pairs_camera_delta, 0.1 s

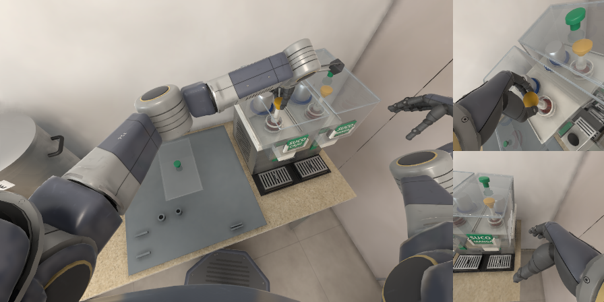R 545 -93 608, -50 46 74, 2 -84 54, 96, tips 15 -12 123, 21 106 124, 4 106 125, -13 107 122, -28 104 102. L 179 -167 646, 7 56 83, 4 83 -56, 31, tips 16 -22 124, 24 -68 126, 5 -68 124, -10 -43 56, -22 -42 51. Base. Head 6 57. Camera 819, 0 -54 -84

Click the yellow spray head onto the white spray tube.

R: position x=+0 y=-1 z=+1 rotation rx=-0.1 ry=+0.0 rz=+0.0 | L: position x=-1 y=+2 z=+4 grip=-15 thumb thumb_x=+2 thumb_y=-23 thumb_z=-7 index index_x=-2 index_y=+12 index_z=-3 middle middle_x=+0 middle_y=+10 middle_z=-3 ring ring_x=+0 ring_y=+0 ring_z=+0 little little_x=+0 little_y=+0 little_z=+0 | base forward=+0 left=+0 turn_left=+0.0
